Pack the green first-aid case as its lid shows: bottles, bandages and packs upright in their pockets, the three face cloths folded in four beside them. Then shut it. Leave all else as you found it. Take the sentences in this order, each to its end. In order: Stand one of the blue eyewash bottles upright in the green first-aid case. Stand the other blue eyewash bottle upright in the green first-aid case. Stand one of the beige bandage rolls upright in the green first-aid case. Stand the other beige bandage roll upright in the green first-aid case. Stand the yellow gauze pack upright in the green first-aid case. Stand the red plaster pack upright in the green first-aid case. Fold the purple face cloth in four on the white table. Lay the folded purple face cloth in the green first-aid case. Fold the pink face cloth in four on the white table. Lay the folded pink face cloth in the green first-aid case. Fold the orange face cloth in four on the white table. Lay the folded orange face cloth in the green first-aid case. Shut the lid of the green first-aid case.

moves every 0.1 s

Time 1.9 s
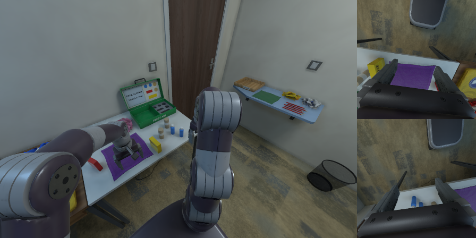C540 R527632364500600501421500439094e522541305 L440642331500600499420499440094e443550270 E463540

R500499499 L500499499
R500497498 L500497499
R500491498e500492500 L500491499e500492500
R500483499e500483500 L500483498e500483500
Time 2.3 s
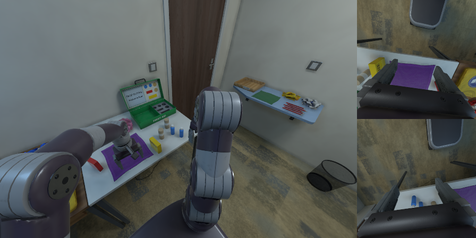C540 R527631364500600500421500439094e522542304 L440641331500600499420499440094e443551270 E463540

R500476499e500478500 L500477498e500478499
R500474498e500478498 L500474498e500478499
R499475498e500479499 L499475499e500479499
R499477499e500479500 L499477499e500479500
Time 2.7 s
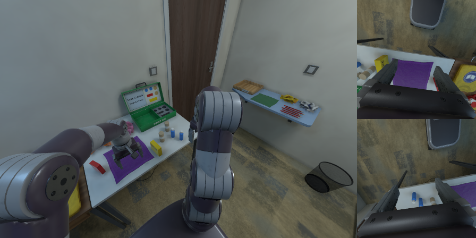C540 R527630364500600500421500439094e522541304 L440640331500600499420499440094e443551270 E463540

R500478499e500479501 L500479499e500479500
R500479499e500479501 L500480499e500480500
R500479498e500480500 L500479499e500480500
R500480498e500480500 L500480498e500480500
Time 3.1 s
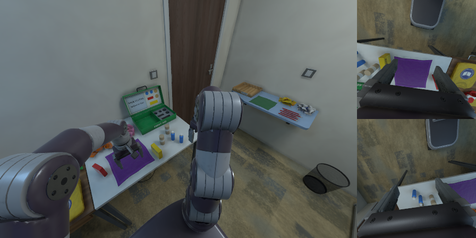C540 R527630364500600500421500439094e522542304 L440640331500600499420499440094e443551270 E463540

R500484498e500481503 L500485498e500481502
Re500489503
hold
hold
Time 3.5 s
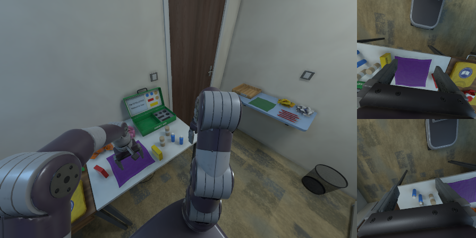C540 R527632364500600500421500439094e522541305 L440642331500600499420499440094e443551271 E463540

L499497498
hold
E501501
E517507
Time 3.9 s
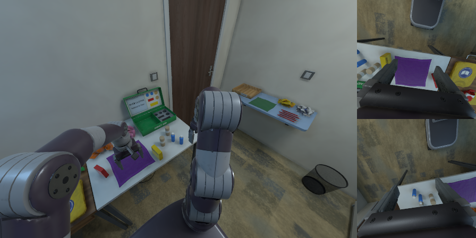C541 R528632364500600500420500440094e522541305 L441642331500600499420499440094e443550271 E463541

E545518
E575530
E594537
E591536
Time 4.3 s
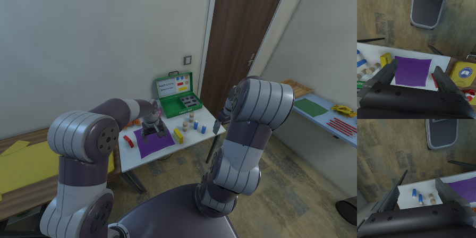C548 R568630351500600500406500467094e544538296 L475639346500600499406499467094e458548287 E481548

E567526
hold
hold
hold
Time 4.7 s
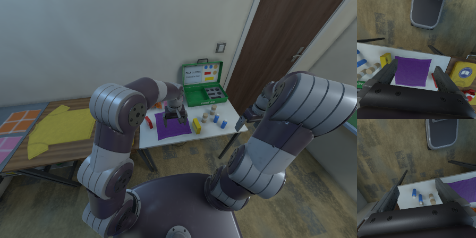C552 R588628338500600500401500484094e555537288 L495638349499600499401499484094e469547295 E491551

hold
hold
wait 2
B502498500
B507493500
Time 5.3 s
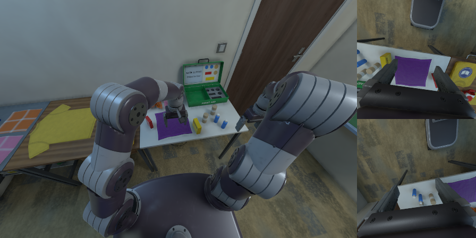C551 R589628338500600501401500484094e556537289 L496638350500600499401500485094e470547296 E491552

B515487500
R501500502 B522480500
B529474500
B535469500
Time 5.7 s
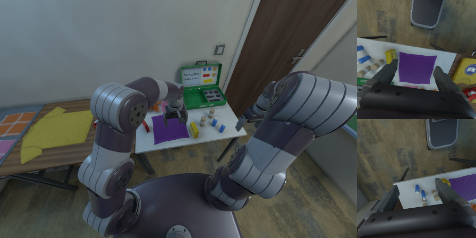C551 R588628338500600501401500484094e554537286 L496638350500600499401499485094e468546294 E491552

B539464500
B543460500
B547457500
R500500500 B549456500
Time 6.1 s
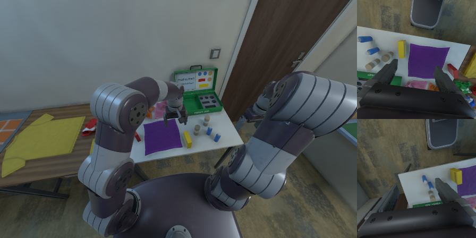C551 R588628338500600501401500484094e553537285 L496638350499600499401499485094e467547292 E491552

B550454500
B550455500
B549456500
B546458500
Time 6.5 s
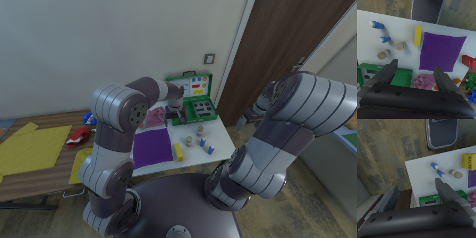C552 R588628338500600500401500484094e553537284 L495638349499600499401499485094e467546292 E491552

B543461500
B539465500
B534470500
B528475500
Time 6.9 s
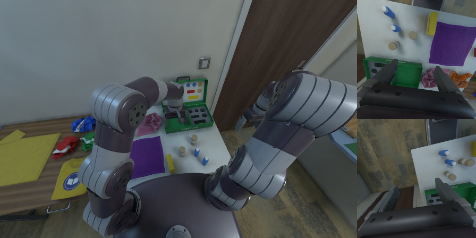C552 R588628337500600500401500484094e553537285 L495638349499600499401499485094e467546292 E491552

B521481500
B514487500
B506494500
hold
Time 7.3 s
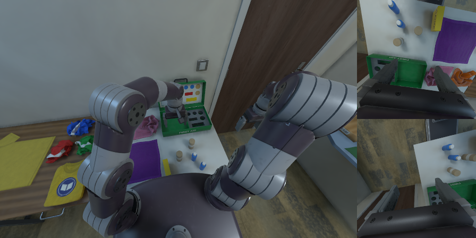C552 R588628337500600500401500484094e554537286 L495638348499600499401499485094e468546293 E491552

hold
hold
hold
hold
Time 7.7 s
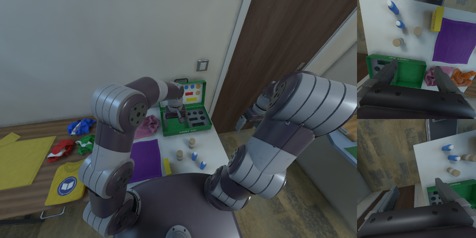C552 R588628338500600500401500484094e555537288 L496638349499600499401499485094e469547295 E491552

hold
L499499498
hold
hold
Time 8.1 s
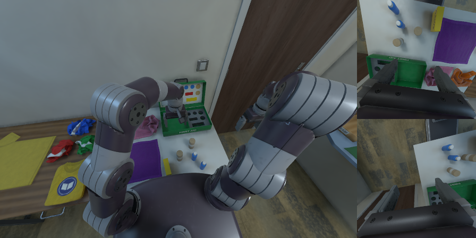C552 R588628338500600500401500484094e555537288 L496638349499600499401499485094e469546295 E491552

R492505495501493501466 L483501495501498500500
R485511491502486503500 L466503491502496500500
R481512489503484503500 L459502489502495500500
R481512489503484503500 L459502489502495501500
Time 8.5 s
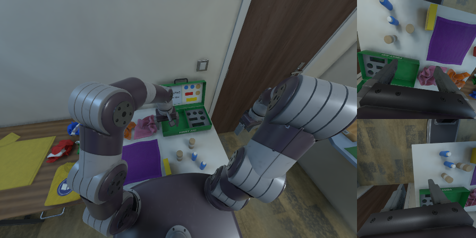C552 R582633335496600503406497465060e554537286 L482639346500600502402500479094e463543291 E491552

R482512489503483503500 L460503489502495501500
R483513490502483503500 L460503490502495501500
R483513490502484503500 L460502489502495501500
R482513489503484503500 L460502489502495501500
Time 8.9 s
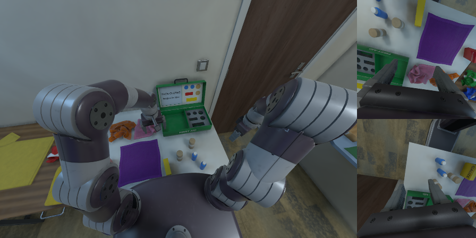C552 R575639330491599505418495443060e552537284 L465641341499600505404500472094e456540286 E491552

R482513488503484503500 L460503489502494501500
R482512489502484503500 L459503489501494501500
R482512489502484503500 L459503489501495501500
R482513489502484503500 L460503489502495502500
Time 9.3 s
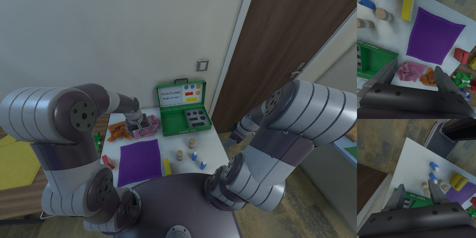C552 R567645326485599505435494424060e552537284 L448642337498600507407501464094e450538282 E491552

R482513489502484503500 L461503488502495502500
R483513489503483504500 L461504486502495502500
R483513489503484504500 L462505485502495502500
R483513489502484503500 L462506483501495502500
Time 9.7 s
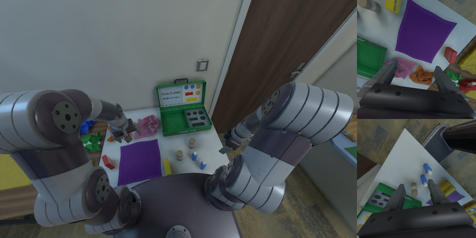C552 R559652321479598504459495409060e552539285 L430645330496599510410501456094e443537278 E491552

R483512489502484503500e502502507 L462506483501495502500
R483512489503484503500e503503508 L463507483501494502500
R483513489503484503500e502505507 L463507483501494502500
R483513489502484503500e501506507 L462506483501495501500
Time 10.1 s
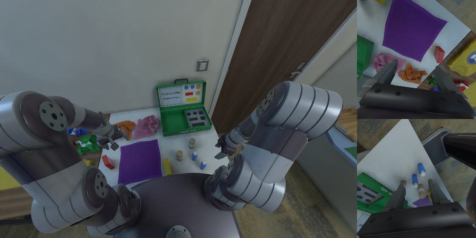C552 R551658317473596501483497402060e553541289 L414648323494599511414501449094e437537276 E491552

R483513488502483503500e501506509 L462506483501495502500
R482515489503484503500e501509509 L462506483501495502500e493501499
R481523490503486503500e501516514 L463506483501494502500e483501501
R481532491502488503500e501524518 L462506483501494502500e481501502
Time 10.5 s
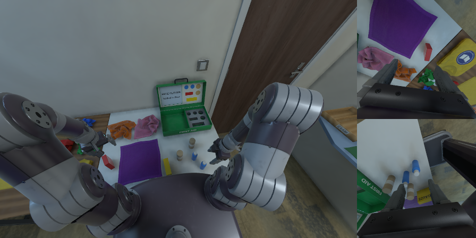C552 R544667313470595499503500400060e553545293 L400650317492599513418501443094e432538276 E491552

R483539493501493501500e500533518 L462507483501495502500e480503501
R486541495 L465507484501495502500
R492525497 L478503490
hold
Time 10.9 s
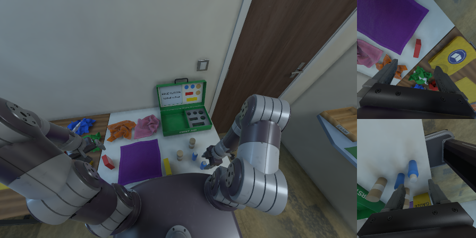C552 R539680311470595498507500400060e553557300 L389652311490599514421500439094e426539275 E491552

R502500500
L501499499
R500502501
R499510502500501500500
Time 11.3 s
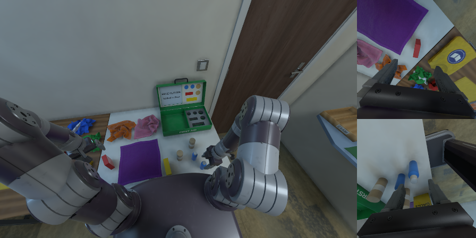C552 R539681312470595498507500400060e553558300 L389652311489598514421500439094e425539276 E491552

R499520503
R500524503500501500500
R501522501
R501521500
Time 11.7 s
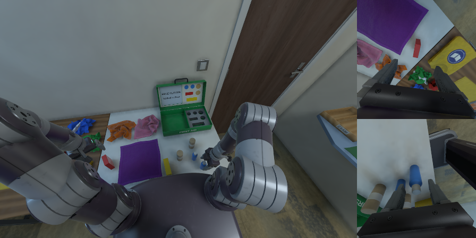C552 R539691313469595498505500400060e554567303 L389652311489599513421500439094e425539275 E491552

R500519500
R500511499
hold
hold
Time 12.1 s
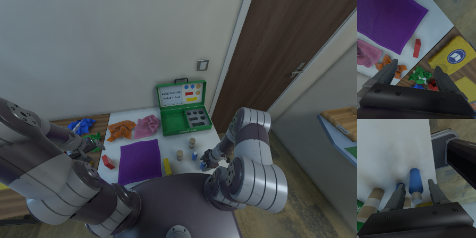C552 R539695313469595498505500400060e554572303 L389652311489599513421500439094e425539276 E491552

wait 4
R501499500
hold
hold
hold
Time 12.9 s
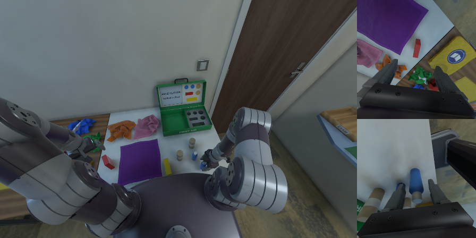C552 R539695313470595498505500400060e554572303 L389652311489599513421500439094e425539276 E491552

R500500499500500500497
hold
R501499500500500500497
R501499500
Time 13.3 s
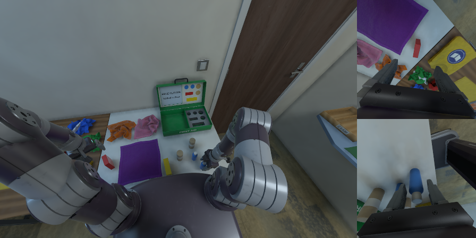C552 R539695313470595498505500400054e554572303 L389652311489599513421500439094e425539276 E491552

R500500499500500500497
R500500499
R500499500500500500497
hold
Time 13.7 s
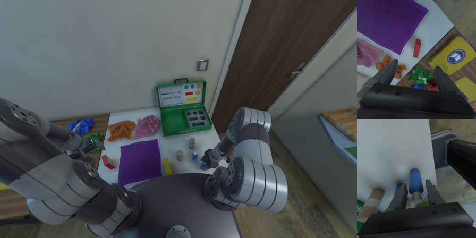C552 R539695313470595498505500400048e554572303 L389652311489599513421500439094e425539276 E491552

R501500499500500501497
R501500499
R500499499500500500497
R500499500
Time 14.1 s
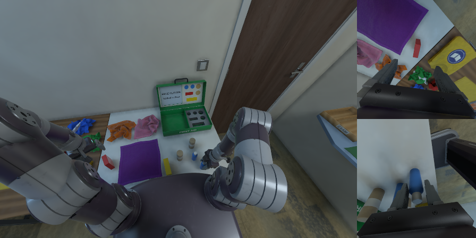C552 R539695313469595498505500400042e554572303 L388652311489599513421500439094e425539276 E491552

R500500500501500500497
hold
R501499499500500500497
hold
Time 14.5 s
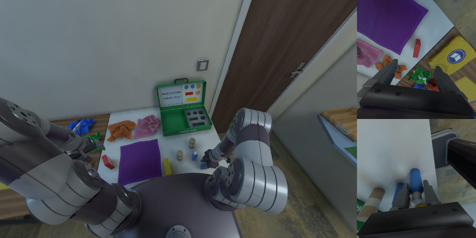C552 R540695313469595499505500400036e554572303 L389652311489599513421500439094e425539276 E491552

R500500500500500500497
R500500500
R500499499500500500497
hold
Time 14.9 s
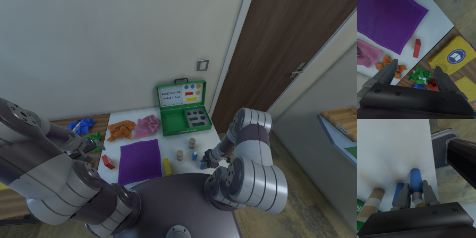C552 R539695313469595498505500400033e554572303 L389652311489599513421500439094e425539276 E491552

hold
R501500500
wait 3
R500483500
R500467501
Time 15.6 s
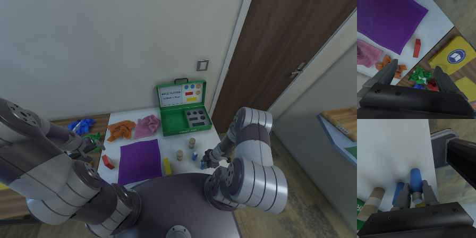C552 R539692313469595499505500400033e554570302 L388652311489599513421500439094e425539275 E491552

R499461502
R499461502
R500462506500502500500
R500466511500506500500
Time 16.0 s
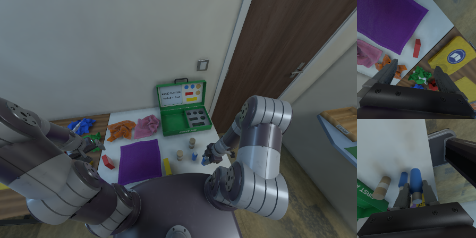C552 R539676315470595500504501400033e551554297 L389652311489599513421500439094e425539276 E491552

R501478519499511501500
R501491527499515501500
R502497531500517500500
R502498531500517500500
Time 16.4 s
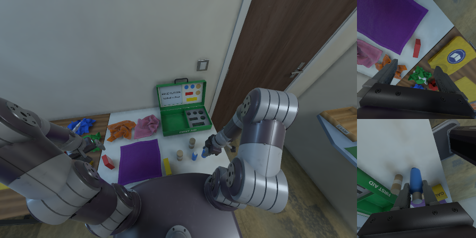C552 R540670325470595505483500401033e551551298 L389652311489598513421500439094e425539276 E491552

R502499530500517500500
R502499530501517500500
R503498530501517500500
R503497530501517500500
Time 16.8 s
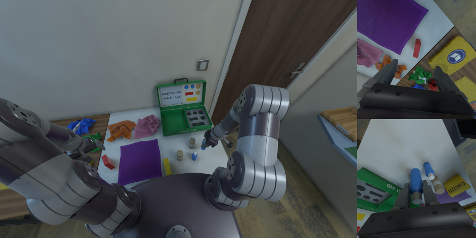C552 R541670339472595512459500409033e551552304 L389652311489598513421500439094e425539276 E491552

R502498530501517500500
R503498529500517500500
R503498530500518500500
R503498530501518500500
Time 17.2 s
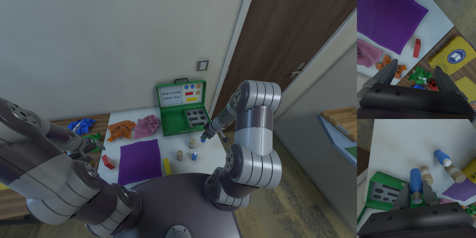C552 R541669352476595519436500423033e550553310 L389652311489598513421500439094e425539275 E491552

R503498530501517500500
R502498530501517500500
R501499533501517500500
R500500538501517500500
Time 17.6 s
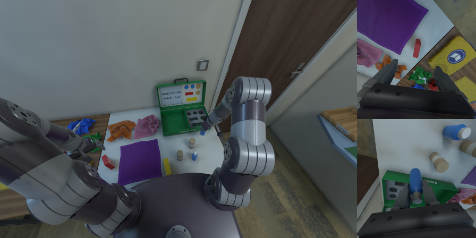C552 R542669368483595525417500445033e548556320 L389652311489598513421500439094e425539275 E491552

R499501543501517500500
R497502548501517500500
R496503548500517500500
R496503549501517500500
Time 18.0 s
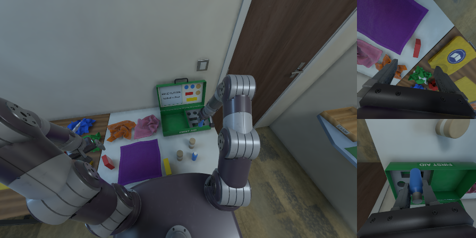C552 R541671386489595528406500465033e545561328 L389652311489598513421500439094e425539275 E491552

R496502549501517500500
R496502549501517500500
R497504547501514499500
R496505543501511499500
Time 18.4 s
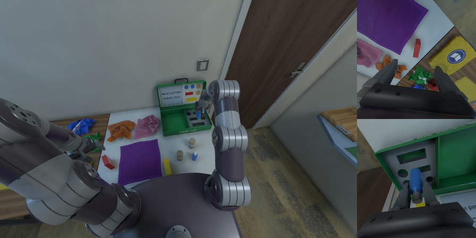C552 R539672408496595530401500489033e542573338 L389652311489598513421500439094e425539275 E491552

R496506537501507500500
R496508532
R497512528
R497515524
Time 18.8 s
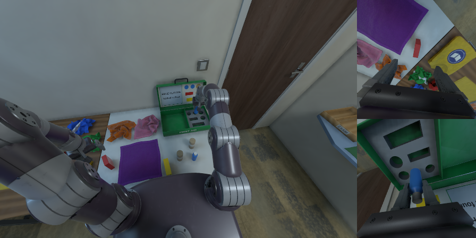C552 R537678424498595530400500495033e540592346 L389652311489598513421500439094e426539275 E491552

R498517515
R500517506
R501511501
hold
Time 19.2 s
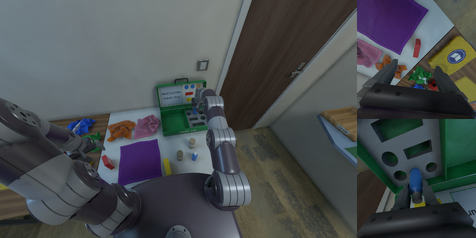C552 R536684427498595531400500495033e540598347 L389652311489599513421500439094e426539275 E491552

hold
hold
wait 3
R500498498
hold
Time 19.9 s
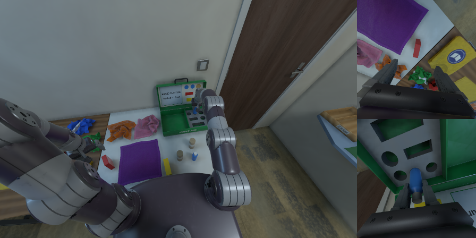C552 R536684427498595531400500495033e540598347 L389652311489599513421500439094e425539275 E491552

hold
hold
R501501501
R501503502
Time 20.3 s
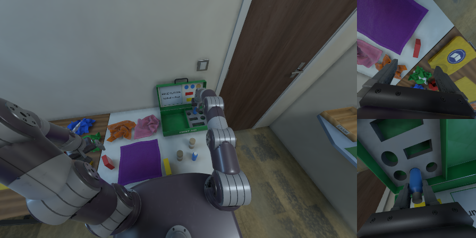C552 R537684427498595531400500495033e540599347 L389652311489599513421500439094e426539275 E491552

R501503502
R501502502
R501501501
hold
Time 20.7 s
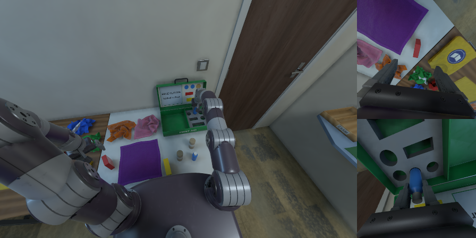C552 R537685428498595531400500495033e540602347 L389652311489599513421500439094e425539275 E491552

hold
R500498499
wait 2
R500500499
R500502499
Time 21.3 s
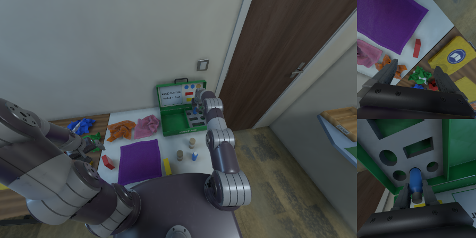C552 R537686428498595531400500495033e540602348 L389652311489599513421500439094e425539275 E491552

R501503499
R501503500
R500503500
R500505499
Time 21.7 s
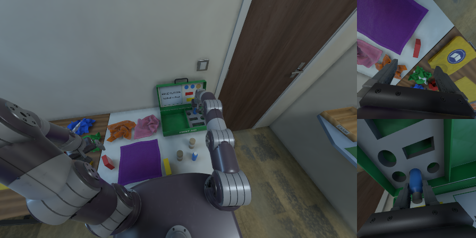C552 R537688429498595531400500495033e540604348 L389652311489599513421500439094e425539275 E491552

R500506498
R501506498
R501506499
R500506499
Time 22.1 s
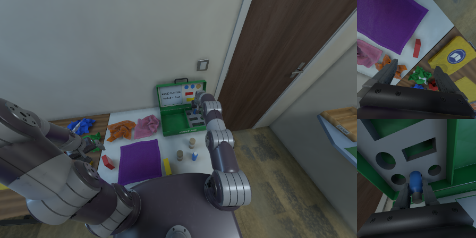C552 R537691429498595531400500495033e540607348 L389652311489599513421500439094e425539275 E491552

R500507499
R500506499
R501503499
hold
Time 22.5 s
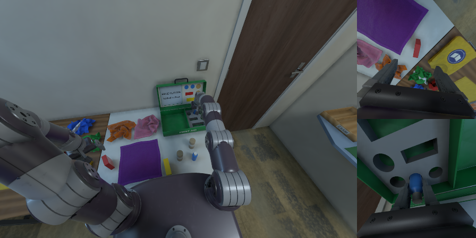C552 R537693429498595531400500495033e540610348 L389652311489599513421500439094e426539275 E491552

hold
hold
R500499499500500500513
hold
hold
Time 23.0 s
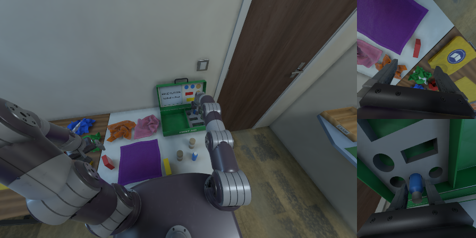C552 R537693429498595531400500495046e540610348 L389652311489599513421500439094e425539275 E491552

hold
hold
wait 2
R501485497
R501471495
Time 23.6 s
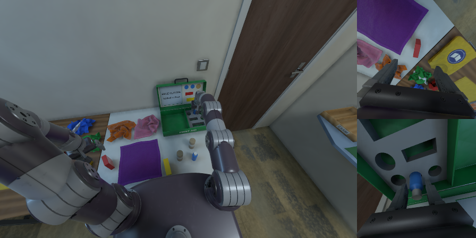C552 R537689428498595531400500495046e540607348 L389652311489599513421500439094e425539275 E491552

R501464494
R500466491
R498472481
R497478468500499500500
